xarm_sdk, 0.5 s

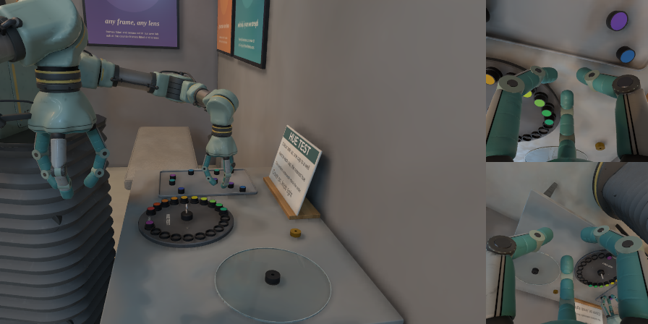R 361 -321 254, 0 0 -100, -30 95 0, 39, tips 0 -28 147, 24 14 147, -24 14 147. L 530 203 59, 1 0 -100, 51 86 0, 27, tips 0 22 146, 19 -11 147, -19 -10 146. Base. Camera 676 -838 491, -7 94 -33, 99 9 5
right.set_servo_cartesian([360.6, -321.0, 254.0, 179.8, -0.2, -162.6])
right.set_gripper_position(236)
right.move_thumb(0.0, -27.8, 146.5)
right.move_index(24.0, 13.7, 146.7)
right.move_middle(-24.0, 13.8, 146.7)
left.set_servo_cartesian([530.0, 202.7, 59.0, 180.0, 0.3, 149.5])
left.set_gripper_position(163)
left.move_thumb(0.0, 22.0, 146.4)
left.move_index(18.7, -11.0, 146.7)
left.move_middle(-18.5, -10.4, 146.2)
base.move(0.0, 0.0, 0.0)

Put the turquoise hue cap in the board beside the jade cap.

right.set_servo_cartesian([360.6, -320.9, 254.0, 179.8, -0.2, -162.6])
right.set_gripper_position(237)
right.move_index(24.3, 13.9, 146.8)
right.move_middle(-24.3, 13.9, 146.8)
left.set_servo_cartesian([500.3, 335.1, 58.4, 180.1, 0.2, 146.0])
left.set_gripper_position(169)
left.move_thumb(0.0, 22.1, 146.4)
left.move_index(18.1, -10.6, 146.8)
left.move_middle(-19.4, -11.3, 146.2)
base.move(-0.1, 0.0, 0.0)
